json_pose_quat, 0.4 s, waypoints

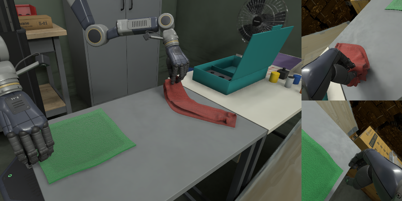R 642 -125 913, -1 -1 -100, 99 12 -1, 30, tips 15 24 124, 21 69 125, 4 69 125, -12 70 122, -28 72 109. L 555 436 894, 0 0 -100, -95 30 0, 0, tips 15 -38 124, 22 -53 126, 2 -49 125, -13 -47 122, -27 -49 109. Base. Camera 1084 -205 1262, -62 61 -49, 68 73 3
{"right": {"position": [0.642, -0.125, 0.913], "rotation": [0.000, -0.663, -0.748, 0.004], "gripper": 0.030, "thumb": [0.015, 0.024, 0.124], "index": [0.021, 0.069, 0.125], "middle": [0.004, 0.069, 0.125], "ring": [-0.012, 0.070, 0.122], "little": [-0.028, 0.072, 0.109]}, "left": {"position": [0.555, 0.436, 0.894], "rotation": [0.001, -0.592, 0.806, 0.001], "gripper": 0.000, "thumb": [0.015, -0.038, 0.124], "index": [0.022, -0.053, 0.126], "middle": [0.002, -0.049, 0.125], "ring": [-0.013, -0.047, 0.122], "little": [-0.027, -0.049, 0.109]}, "base": [0.000, 0.000, 0.000]}

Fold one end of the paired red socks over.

{"right": {"position": [0.643, -0.126, 0.913], "gripper": 0.029}, "left": {"position": [0.564, 0.400, 0.928], "rotation": [0.001, -0.648, 0.762, 0.001], "thumb": [0.021, -0.079, 0.101], "index": [0.018, -0.025, 0.112], "middle": [0.005, -0.037, 0.119]}}
